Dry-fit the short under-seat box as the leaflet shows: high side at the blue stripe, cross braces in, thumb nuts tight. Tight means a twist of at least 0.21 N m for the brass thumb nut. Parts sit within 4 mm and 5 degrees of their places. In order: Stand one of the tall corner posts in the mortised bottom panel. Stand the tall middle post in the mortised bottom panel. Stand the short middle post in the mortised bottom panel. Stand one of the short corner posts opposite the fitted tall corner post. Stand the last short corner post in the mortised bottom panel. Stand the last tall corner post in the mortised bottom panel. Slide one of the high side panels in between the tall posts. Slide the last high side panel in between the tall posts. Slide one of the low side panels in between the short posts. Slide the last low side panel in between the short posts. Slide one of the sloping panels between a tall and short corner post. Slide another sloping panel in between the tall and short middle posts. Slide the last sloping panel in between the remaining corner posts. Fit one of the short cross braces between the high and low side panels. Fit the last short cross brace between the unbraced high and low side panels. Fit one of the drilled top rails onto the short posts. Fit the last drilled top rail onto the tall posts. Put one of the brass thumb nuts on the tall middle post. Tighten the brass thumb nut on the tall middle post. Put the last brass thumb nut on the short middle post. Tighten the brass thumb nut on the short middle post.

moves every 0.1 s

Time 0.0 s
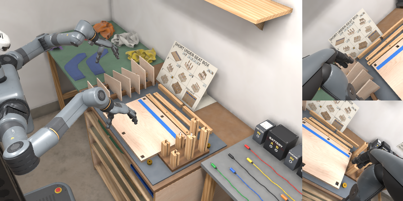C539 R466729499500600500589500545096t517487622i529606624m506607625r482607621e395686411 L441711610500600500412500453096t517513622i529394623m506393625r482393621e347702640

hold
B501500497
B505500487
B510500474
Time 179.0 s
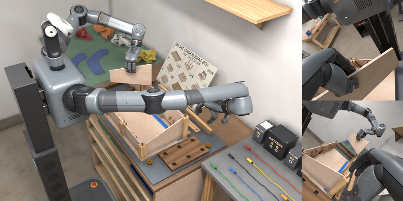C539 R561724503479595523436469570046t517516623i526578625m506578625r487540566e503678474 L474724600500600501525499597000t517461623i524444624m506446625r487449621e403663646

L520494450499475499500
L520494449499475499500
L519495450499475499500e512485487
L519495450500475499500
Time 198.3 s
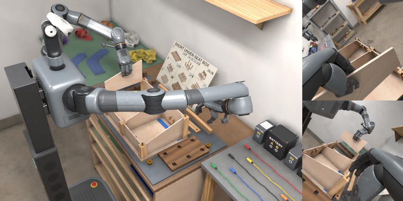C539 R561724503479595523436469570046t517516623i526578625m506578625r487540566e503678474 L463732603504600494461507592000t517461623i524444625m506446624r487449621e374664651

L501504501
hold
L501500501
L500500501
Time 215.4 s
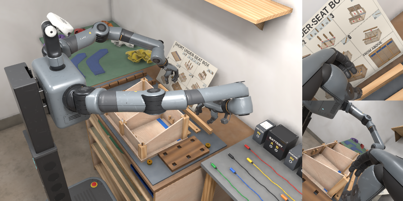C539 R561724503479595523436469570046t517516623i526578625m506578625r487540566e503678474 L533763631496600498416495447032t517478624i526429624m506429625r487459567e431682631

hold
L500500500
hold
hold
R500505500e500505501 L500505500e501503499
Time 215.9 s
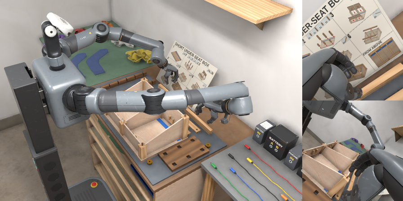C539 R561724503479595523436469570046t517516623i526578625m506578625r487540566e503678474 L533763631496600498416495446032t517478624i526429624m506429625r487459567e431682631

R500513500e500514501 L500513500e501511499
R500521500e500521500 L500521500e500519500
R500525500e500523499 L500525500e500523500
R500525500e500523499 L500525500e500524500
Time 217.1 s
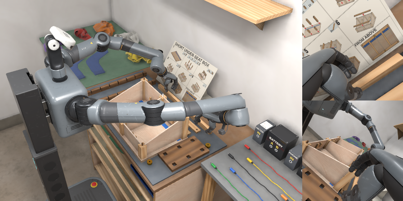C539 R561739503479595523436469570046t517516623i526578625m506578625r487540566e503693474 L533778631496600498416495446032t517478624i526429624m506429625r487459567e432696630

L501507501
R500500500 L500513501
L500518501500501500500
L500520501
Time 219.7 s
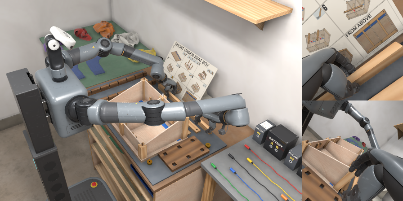C539 R561739503479595523436469570046t517516623i526578625m506578625r487540566e504693474 L533790632496600498415495447013t516468623i525438625m506438624r487459562e434704629

L500493500r500500497
L500486500
L499478500r500499497
L499469500
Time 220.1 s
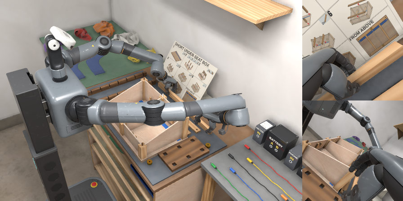C539 R561739503479595523436469570046t517516623i526578625m506578625r487540566e504693474 L533784632496600498415495447013t516468623i525438625m506438625r487459559e433700630

L499460500
L499452500r500499499
L499446499500499500500
L496443496500497500500
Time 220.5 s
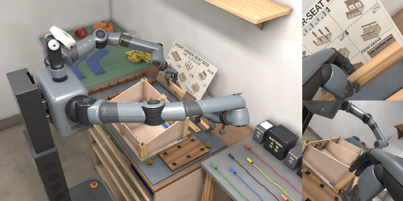C539 R561739503479595523436469570046t517516623i526578625m506578625r487540566e504693474 L533765632497600498416496447013t516468623i525438625m506438625r487458557e429690632

L492443493499495500500
L485447487499489499500e487464497
L475454480498481499500e485459493
L466468472498474499500
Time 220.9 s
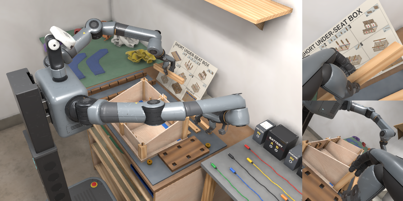C539 R561739503479595523436469570046t517516623i526578625m506578625r487540566e504693474 L526742626499600495426496433013t516467623i525438625m506438625r486458557e423675631

L460484467497469500500
L456495464496465500500
L455500464495464500500
L455502463495464501500
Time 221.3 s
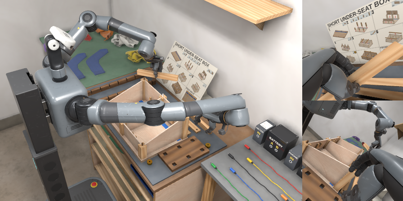C539 R561739503479595523436469570046t517516623i526578625m506578625r487540566e504693474 L509738611505599490466492406013t516467623i525438625m506438625r486458557e419663626

L455502463495465501500e501487486
L455502462494465502500e501488487
L455502463493465503500e501492490
L456507465493466503500
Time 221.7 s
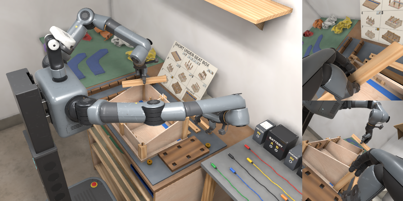C539 R561739503479595523436469570046t517516623i526578625m506578625r487540566e504693474 L490738595510598485516483403013t516467623i525438625m506438625r486458557e418658621

L459514467493468503500
L469524474494475503500
L481536484496485502500
L491540493498493502500
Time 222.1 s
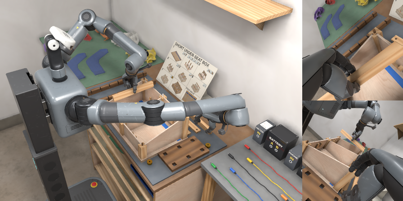C539 R561739503479595523436469570046t517516623i526578625m506578625r487540566e504693474 L476748584514597481550477416013t516467623i525438625m506438625r486458557e421661621

L497534497e513512498
L499525500e509508497
L499516500
L499509500
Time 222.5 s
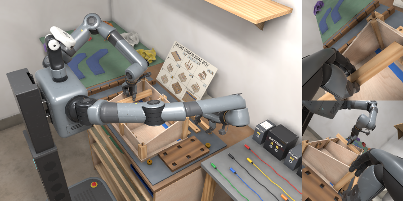C539 R561739503479595523436469571046t517516623i526578625m506578625r487540566e504693474 L476760583513597481552477418013t517467623i525438625m506438625r486458557e425665620

L500503500
hold
hold
hold
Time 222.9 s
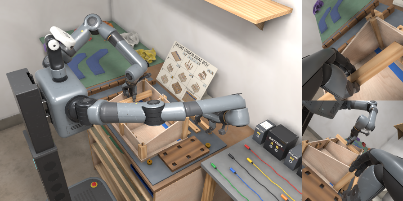C539 R561739503479595523436469570046t517516623i526578625m506578625r487540566e504693474 L476761583513597481552477418013t517467623i525438625m506438625r486458557e426665620

L502502500
L504504501500500501500
L504505501
L504505501501500501500
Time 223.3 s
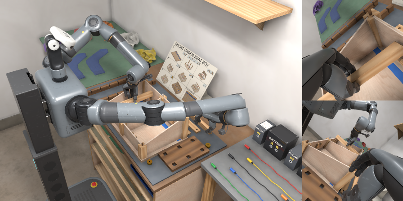C539 R561739503479595523436469570046t517516623i526578625m506578625r487540566e504693474 L477762583512597481552478417013t517467623i525438625m506438625r486458557e427667620

L503506501
L500508500
L499509500t505470487i499518493m500517492
L499509500
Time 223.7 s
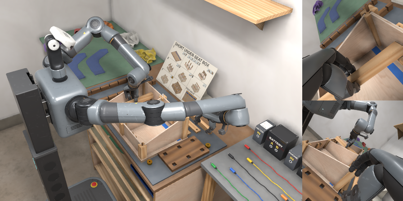C539 R561739503479595523436469570046t517516623i526578625m506578625r487540566e504693474 L478766583512598482552478417013t517468623i525438625m506439625r486458557e429669619

L500508501
L500507501
hold
L499501501
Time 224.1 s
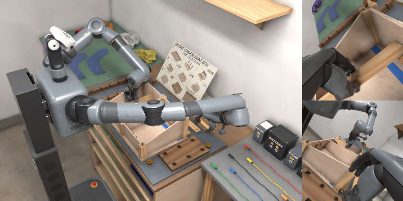C539 R561739503479595523436469570046t517516623i526578625m506578625r487540566e504693474 L478769584512598482552478417013t517468623i525438625m506439625r486458557e430670619

L498500502
L498500502500500501500
L500501499504500503500
L502504496509500506500
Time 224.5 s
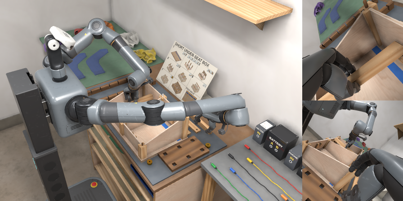C539 R561739503479595523436469571046t517516623i526578625m506578625r487540566e504693474 L477769584509599486552483416013t517468623i525438625m506439625r486458557e431670618

L504507494512500508500
L504509494512500507500
L502508497507500504500
L500505500
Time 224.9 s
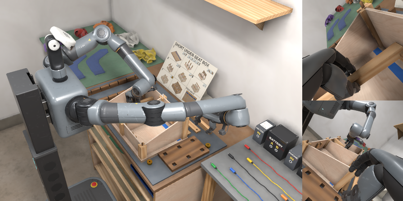C539 R561739502479595523436469571046t517516623i526578625m506578625r487540566e504693474 L478773583500600499553499415013t517468623i525438625m506439625r486458557e438674608

L499504501
L499504501
L500503500
hold
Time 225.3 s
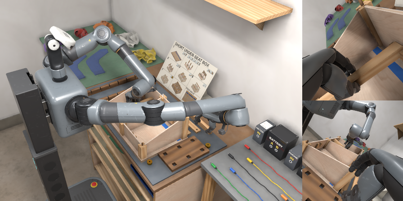C539 R561739503479595523436469570046t517516623i526578625m506578625r487540566e504693474 L478774583500600499553499415013t517468623i525438625m506439625r486458557e439675608

hold
hold
R500501504499502500500t500503500i500497500m500497500 Lt503476491i499513495m500513494
R500504508497505501500t500505500i500495500m500495500e498499491 Lt501492498i500505499m500504499
R501507515495510502500i499494500m500495500e496500486 Lt500501500i500499500m500499500
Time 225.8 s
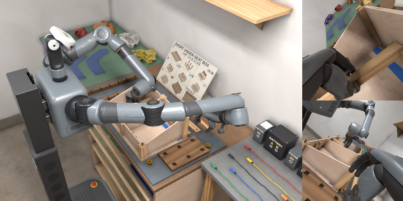C539 R561740504479595522439470573042t517518623i526576625m506576625r487540566e503693472 L478774583500600499553499415013t517468623i525438625m506438625r486458557e439675608

R502510522494515503500t500504500m500495500e495501483 L500500500t500501500i500499500m500499500
R503513531492521503500t499500500i500499500m500499500e494501480 L500497500t500501500i500498500m500498500
R504516539490526503500t500505499i500497499m500497499r500500499e492503478 L500492500t500502500i500498500m500498500
R504520546488531503500t500501500i500499500m500499500r500500501e492506479 L499484500t500505500i501494500m500495500r500501501
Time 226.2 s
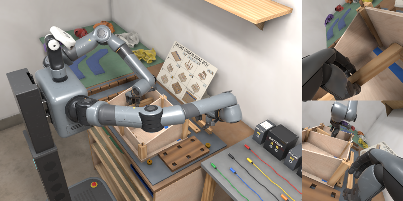C539 R562746517480597516464478591035t517521623i526572625m506572625r487540566e501694465 L478772583500600499553499415019t517471624i525436625m506436625r486458557e438674608

R504521550488535503500t500502500i500498500m500498500r500499500 L499477501t500511500i501490500m500490500r500501505
R504522553488536502500t500507499i500496499m500496499r500500498 L499471503500502500500t500513500i501487500m500487500r500502506
R505522552488536500500t500500501i500501500m500501500r500501500 L499469507500504500500r500502506
R505523554488537499500m500501500r500500501 L500471519500510500500t500505500r500501505e481478509
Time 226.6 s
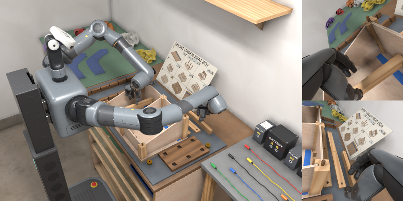C539 R564756538482598506515497599026t517526623i525568624m506569624r487540565e500693463 L478761584501600499551498414043t517483624i526423625m506424625r487460563e434668610

R504523553488537499500 L499475532501517500500
R503522552489535498500i500501500e507482535 L499479540501522500500
R503521550490533497500 L499482544500525500500r500500501
R504522546491531496500 L499482548500527500500
